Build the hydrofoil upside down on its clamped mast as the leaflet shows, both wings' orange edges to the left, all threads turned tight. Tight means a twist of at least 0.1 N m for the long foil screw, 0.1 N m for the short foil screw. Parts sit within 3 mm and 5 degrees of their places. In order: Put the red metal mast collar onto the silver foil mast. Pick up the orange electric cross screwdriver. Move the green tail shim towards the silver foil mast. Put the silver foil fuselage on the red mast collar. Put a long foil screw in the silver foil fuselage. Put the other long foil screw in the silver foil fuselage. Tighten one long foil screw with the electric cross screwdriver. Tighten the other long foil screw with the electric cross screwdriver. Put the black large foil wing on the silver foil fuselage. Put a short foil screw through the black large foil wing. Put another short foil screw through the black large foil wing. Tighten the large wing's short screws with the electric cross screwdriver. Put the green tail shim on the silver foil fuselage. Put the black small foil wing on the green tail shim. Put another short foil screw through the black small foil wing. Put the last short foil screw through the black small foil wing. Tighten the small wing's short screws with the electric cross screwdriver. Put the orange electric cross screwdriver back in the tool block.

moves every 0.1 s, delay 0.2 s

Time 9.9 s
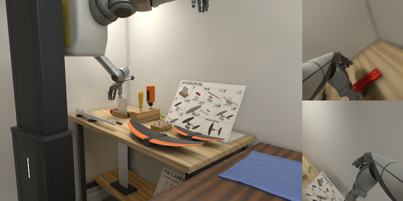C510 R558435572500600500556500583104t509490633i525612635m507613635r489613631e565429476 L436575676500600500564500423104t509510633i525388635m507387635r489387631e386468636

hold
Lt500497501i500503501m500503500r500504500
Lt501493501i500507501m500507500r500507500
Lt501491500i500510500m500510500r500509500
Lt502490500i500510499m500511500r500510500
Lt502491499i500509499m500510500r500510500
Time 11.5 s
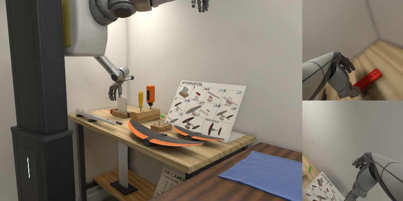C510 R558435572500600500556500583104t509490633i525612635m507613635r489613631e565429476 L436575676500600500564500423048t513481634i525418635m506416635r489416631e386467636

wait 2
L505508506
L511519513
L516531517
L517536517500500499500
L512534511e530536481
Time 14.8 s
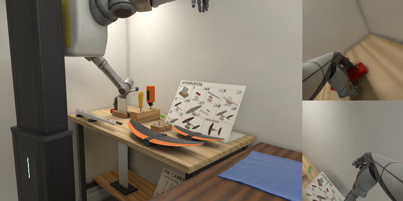C510 R558435572500600500556500583104t509490633i525612635m507613635r489613631e565429476 L443596684500600500564500423049t513482634i525416635m506417636r489416631e401488626

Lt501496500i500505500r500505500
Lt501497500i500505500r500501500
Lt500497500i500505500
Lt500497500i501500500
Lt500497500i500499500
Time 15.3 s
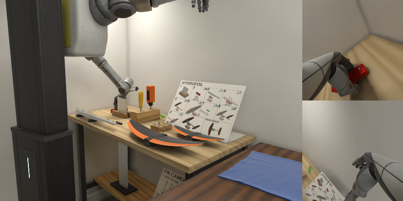C510 R558435572500600500556500583104t509490633i525612635m507613635r489613631e565429476 L443596684500600500564500423038t514475634i525424635m506418636r489421632e400488627

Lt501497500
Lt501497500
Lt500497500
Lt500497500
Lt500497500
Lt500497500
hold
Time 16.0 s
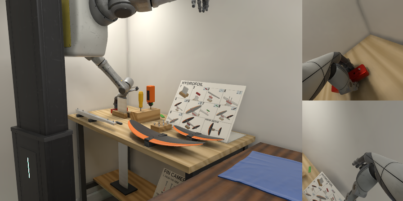C510 R558435572500600500556500583104t509490633i525612635m507613635r489613631e565429476 L443596684500600500564500423033t515470634i525423635m506418636r489421632e400488627

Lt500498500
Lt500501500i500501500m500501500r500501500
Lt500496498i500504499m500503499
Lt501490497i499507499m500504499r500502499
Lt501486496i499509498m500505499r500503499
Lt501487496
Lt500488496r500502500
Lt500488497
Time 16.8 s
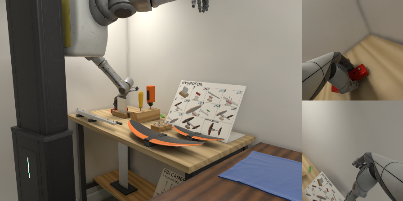C510 R558435572500600500556500583104t509490633i525612635m507613635r489613631e565429476 L443596684500600500564500423026t516466633i524425635m506422635r489422631e400488627

Lt500488497
Lt500488497
L498499499t500487496i500509498
L498493499t500487496
L498483499t500487496i499509498
L499473499500504500500t500488496
L498466498500510500500t500488496m500502499r500503499
L498464497500515500500t500488496e481467516
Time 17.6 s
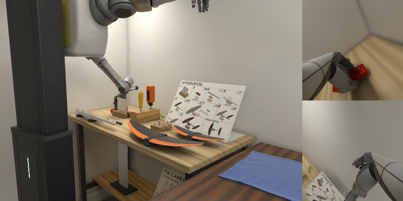C510 R558435572500600500556500583104t509490633i525612635m507613635r489613631e565429476 L443592684500600500564500423026t516466633i525425635m506422635r489422631e397483630

L498467497500518500500t500488496e482469514
L499470497499520500500t500487497r500502500e482471511
L499471497499520500500t500487497e480472509
L499470497499520500500t500487496
L499471497499520500500t500487496i499510498m500503500r500502500
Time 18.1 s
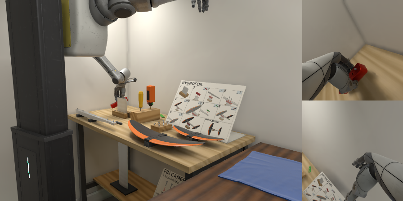C510 R558435572500600500556500583104t509490633i525612635m507613635r489613631e565429476 L443576683500600500539500408026t516466634i525425635m506423634r489423631e386466637

L499470497500520500500t500487496
L498470497500520500500t500487496
L498472496499520499500t500487496r500502500e482476503
L499473495499519499500t500487496
L499477491500519500500t500487496
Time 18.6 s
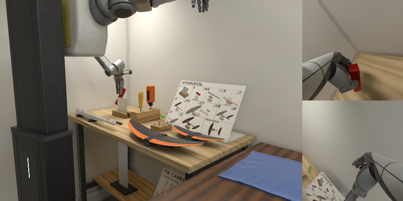C510 R558435572500600500556500583104t509490633i525612635m507613635r489613631e565429476 L443561682500600500504500400026t516465634i525425635m506422635r489426631e374453639

L500482487500520500500t500487496r500502500
L499489481499520500500t500487496
L500494476499520499500t500487496
L500497473500520499500t500487496r500501500e487496499
L500499472500519500500t500487496
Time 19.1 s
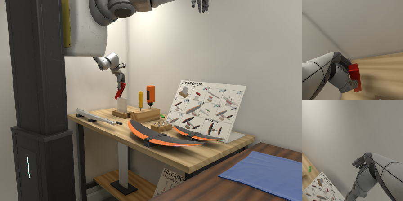C510 R558435572500600500556500583104t509490633i525612635m507613635r489613631e565429476 L443553676500600500473500404026t516465634i525425635m506422635r489429631e366447639

L500499472499519500500t499487496
L500499472499520500500t499487496
L500499473499519500500t499487496m500504499
L499499474499518500500t499487496
L499499478499515499500t499487496
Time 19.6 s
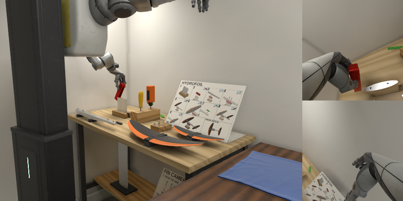C510 R558435572500600500556500583104t509490633i525612635m507613635r489613631e565429476 L444553663500600500441500419026t516466634i525425635m506422635r489430631e359446638

L499499483500511499500t499487496
L500499489500507500500t499487496
Lt499487496
Lt499487496
L500498499499500499500t499487496
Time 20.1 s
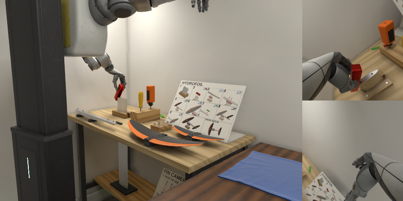C510 R558435572500600500556500583104t509490633i525612635m507613635r489613631e565429476 L444553653500600500424500436026t516466634i525425635m507422635r489430631e356446637

Re500501504 L499498499t499487496i500509498e504499501
Lt499487496
Lt499487496
Lt499487496
Lt499487496
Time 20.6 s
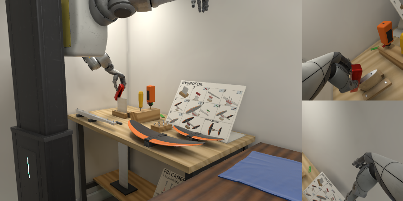C510 R558435572500600500556500583104t509490633i525612635m507613635r489613631e565429476 L444553653500600499423500436026t516466634i525425635m507422635r489430631e356445637

Lt499487496
Lt499487496
L500499499t499488496
Lt499488496
L500498499t499487496
L500498499t499487496
Lt499487496
L499498499t499487496
L496493502t499487496m500504498
L494489506t499487496
L493486509t499487497
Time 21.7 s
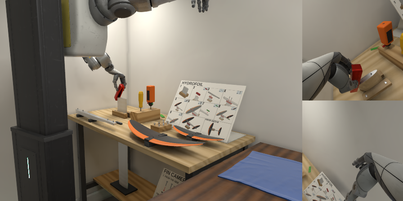C510 R558435572500600500556500583104t509490633i525612635m507613635r489613631e565429476 L444553653500600499423500436026t516466634i525425635m507422635r489430631e356445637

L495487511t499487496
L506491517t499487496r500501500
L518498522t499486496i498510498
L530504528t499487496
L536508531t499487496e544508505
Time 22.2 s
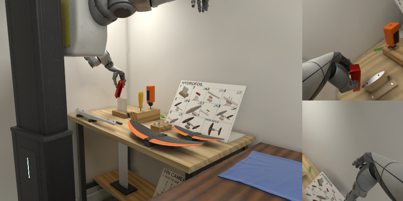C510 R558435572500600500556500583104t509490633i525612635m507613635r489613631e565429476 L444548660500600499423500436026t516466634i526425635m507423634r489430631e354441637

L533514528501500500500t499486496
L526519522t499486496
L517519515t499486496
L510518509t499486496
L507517506t499486496
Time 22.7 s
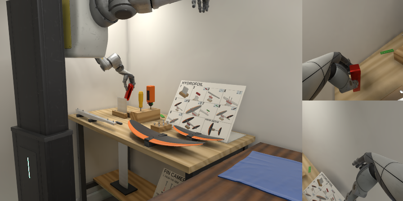C510 R559435572500600500556500583104t509490633i525612635m507613635r489613631e565430477 L459556674500600499423499436026t516466634i525425636m507423634r489431631e373446639

L506518505t499486496
L507518506t499486496
L507518506t499486496
L507516505t499486496
L505516504t499486496
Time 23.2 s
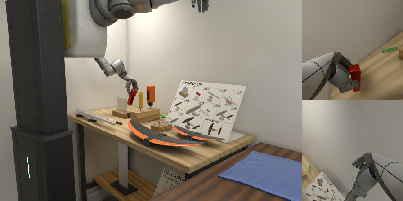C510 R558435572500600500556500583104t509490633i525612635m507613635r489613631e564430476 L464565678500600499423499436026t516466634i525425636m507423634r489431631e379457639

L503514503t499486496
L501513502t499486496
L501511500t499486496
L500511499t499486496
L499509499t499486496m500504500
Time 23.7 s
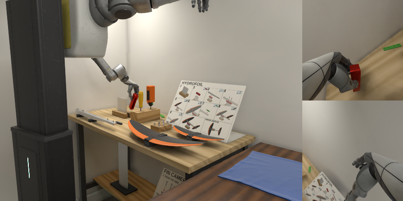C510 R558435572500600500556500583104t509490633i525612635m507613635r489613631e565430476 L466575680500600499423499436026t516466634i525425636m507423634r489431631e384467637

L500509498t499486496
L502507496t499486495
L504510493t499486496
L505512492t499486496e510510494
L506511491t499486496
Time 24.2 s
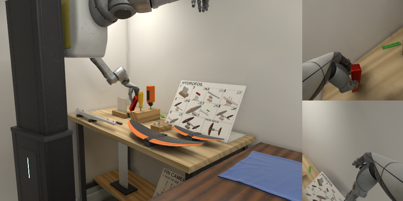C510 R558435572500600500556500583104t509490633i525612635m507613635r489613631e565430476 L468579678500600500423500436025t516466634i525426636m507423635r489431631e385472636

L506508491t499486496
L505510491t499486496
L504509492t499486496
L504511492t499486496
L504511494t499488496i500508498m499502499
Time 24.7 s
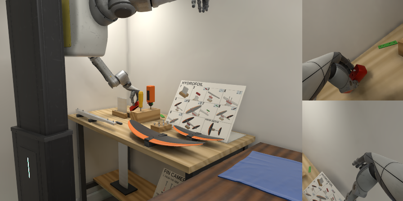C510 R558435572500600500556500583104t509490633i525612635m507613635r489613631e565429476 L471584675500600500423500436026t516467634i525426636m507423635r489431630e388477634

L503513494t499486496m499503499
L502512495t499485496i499509498
L502509496t500484496m500504499
L502508496t501485495i499509497r499501500
L501510495t500496499i500504499
